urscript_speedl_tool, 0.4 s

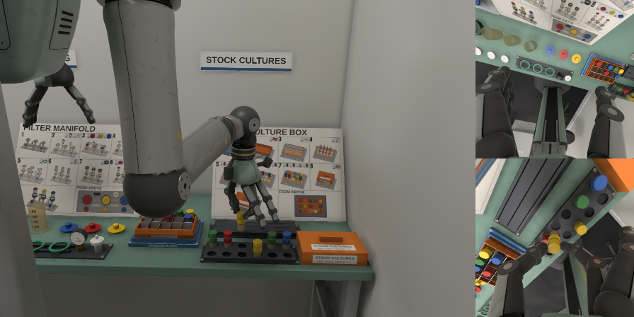R 16 412 812, 0 100 0, 68 1 -73, 18, tips 0 -20 144, 23 96 134, 0 16 146, -23 97 134. L -462 195 900, 0 100 0, 98 0 19, 126, tips 0 76 145, 23 -74 147, 0 -74 147, -23 -74 147. Base. Camera 529, 0 32 95, 100 -1 0

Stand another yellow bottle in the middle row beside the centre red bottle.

speedl(in_tool([-0.081, -0.143, -0.026, 0.00, 0.00, 0.00]), a=5) # right
rq_move(250) # right
set_thumb([0.000, 0.000, 0.000]) # right
set_index([0.000, -0.020, 0.013]) # right
set_middle([0.000, -0.004, 0.000]) # right
set_ring([0.000, -0.020, 0.012]) # right
speedl(in_tool([0.000, 0.000, 0.000, 0.00, 0.00, 0.00]), a=5) # left
rq_move(0) # left
set_thumb([0.000, 0.000, 0.000]) # left
set_index([0.000, 0.000, 0.000]) # left
set_middle([0.000, 0.000, 0.000]) # left
set_ring([0.000, 0.000, 0.000]) # left
set_base([0.000, 0.000, 0.000])
